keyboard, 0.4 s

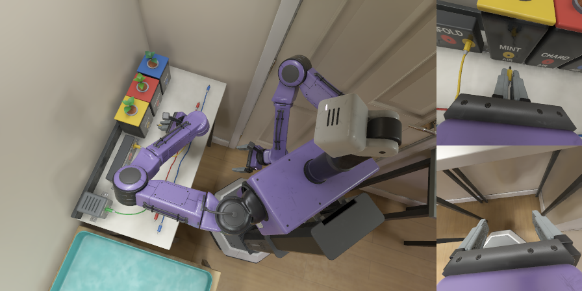R 185 1148 340, -66 74 14, 22 0 98, 94. L -142 1043 443, -68 69 23, 32 0 95, 12. Base. Camera 1967, 8 94 33, 100 -8 0

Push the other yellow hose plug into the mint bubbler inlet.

L> a12 f12 w2 x11
